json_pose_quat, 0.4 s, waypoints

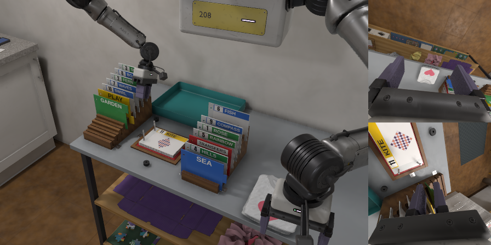R -40 -367 220, 42 0 -91, 89 -19 42, 18. L 536 289 387, 0 0 -100, 0 -100 0, 94. Base. Camera 1016 275 943, -75 -33 -57, -40 92 0
{"right": {"position": [-0.040, -0.367, 0.220], "rotation": [0.138, 0.754, 0.621, 0.167], "gripper": 0.018}, "left": {"position": [0.536, 0.289, 0.387], "rotation": [0.000, -1.000, 0.000, 0.000], "gripper": 0.094}, "base": [0.000, 0.000, 0.000]}

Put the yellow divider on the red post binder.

{"right": {"position": [-0.044, -0.422, 0.206], "rotation": [0.046, 0.756, 0.651, 0.057]}}
